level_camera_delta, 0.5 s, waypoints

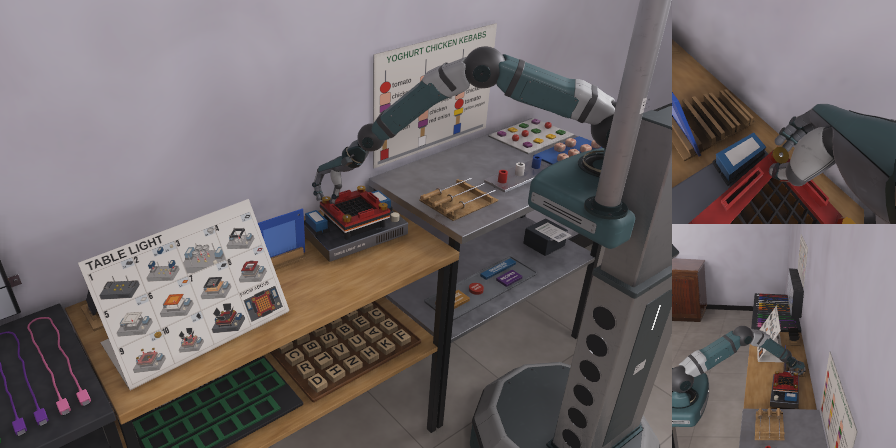R -58 913 1561, -18 96 -24, -76 2 65, 27, tips 10 25 124, 24 67 125, 6 68 125. Base. Camera 1033, -2 54 84, 100 3 0

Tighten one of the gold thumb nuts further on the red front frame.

R500500501500500500505t505498500i500503500m501503500 B500500500
